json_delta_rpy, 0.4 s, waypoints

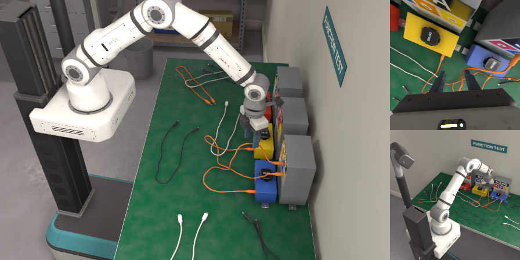R 674 -40 119, 2 0 -100, 60 -80 1, 46. Base. Camera 719 -1058 1090, -17 71 -68, 97 23 0

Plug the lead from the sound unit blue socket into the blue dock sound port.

{"arm": {"position": {"x": -3.2, "y": -20.8, "z": 19.5}, "rotation": {"roll": 1.0, "pitch": 1.7, "yaw": -0.1}, "grip": 0.33}, "base": {"forward": 0.3, "left": 0.0, "turn_left": 0.0}}
